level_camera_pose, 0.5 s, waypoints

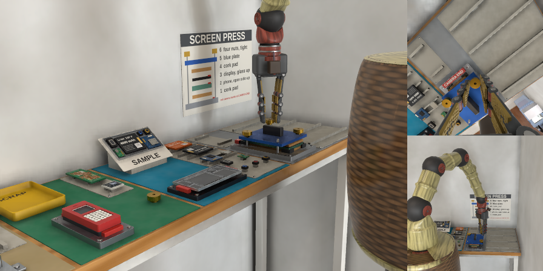R 186 286 1319, 1 100 0, 98 -1 20, 26. Base. Camera 366, -1 25 97, 100 2 0
R546571580501600500598499520026 B500500500

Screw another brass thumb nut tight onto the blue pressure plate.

R546572579501600500598499520020
